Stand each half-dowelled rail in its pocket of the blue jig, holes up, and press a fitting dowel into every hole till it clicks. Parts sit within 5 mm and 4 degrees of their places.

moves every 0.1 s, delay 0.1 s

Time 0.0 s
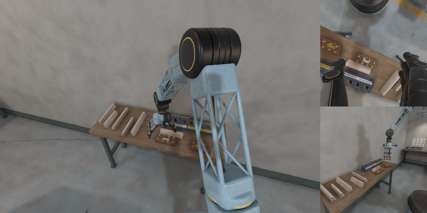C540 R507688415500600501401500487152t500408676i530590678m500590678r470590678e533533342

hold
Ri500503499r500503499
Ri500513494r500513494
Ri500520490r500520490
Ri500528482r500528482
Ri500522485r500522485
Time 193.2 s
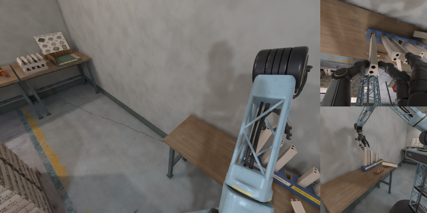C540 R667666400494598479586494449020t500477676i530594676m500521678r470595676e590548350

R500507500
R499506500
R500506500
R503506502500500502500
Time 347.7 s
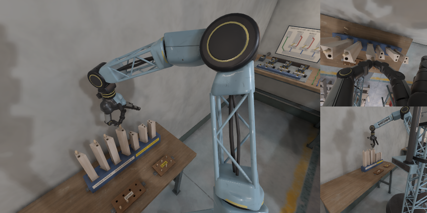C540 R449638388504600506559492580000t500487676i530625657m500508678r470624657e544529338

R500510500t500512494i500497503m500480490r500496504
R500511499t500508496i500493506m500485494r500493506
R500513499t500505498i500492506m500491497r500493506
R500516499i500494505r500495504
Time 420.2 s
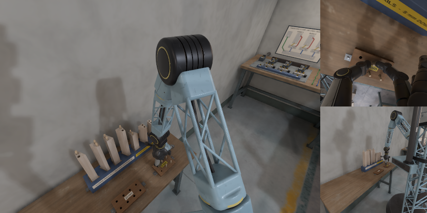C540 R506717378504600507545492589010t500482676i530623659m500515678r470622659e518538343

Rt500505500m500495500
Rt500501500m500499500
Rt500502499i500497503m500495498r500497503
Ri500493506r500494505
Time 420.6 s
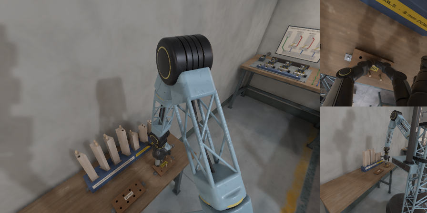C540 R506717378504600507545492589005t500485676i530624657m500513679r470624657e518538343

Rt500504498m500493497
Rm500494498
Rt500504499i500495504r500495504
Ri500495504r500494504
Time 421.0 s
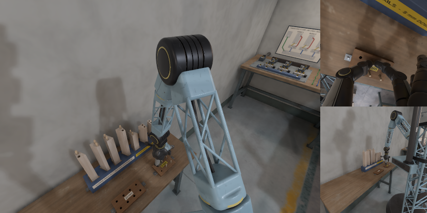C540 R506717378504600507545492589004t500485676i530618663m500512678r470618662e518538343

hold
hold
Rt500502499i500500499m500497499r500501500
Rt500500499i500502499m500499500r500503498
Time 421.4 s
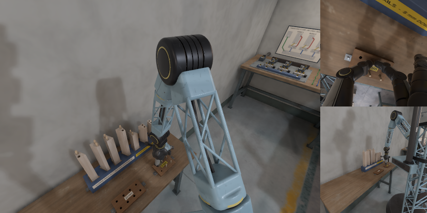C540 R506717378504600507545492589004t500485676i530613666m500512678r470613666e518538343

Rt500499500m500501500
Rt500499500
Rt500499500m500501500
Rt500498500m500501500
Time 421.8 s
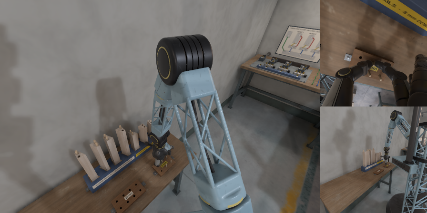C540 R506717378504600507545492589006t500484676i530615665m500514679r470615665e518538343

Rt500494500m500505499
Rt500494500
Rt500494500m500503500
Rt500495500
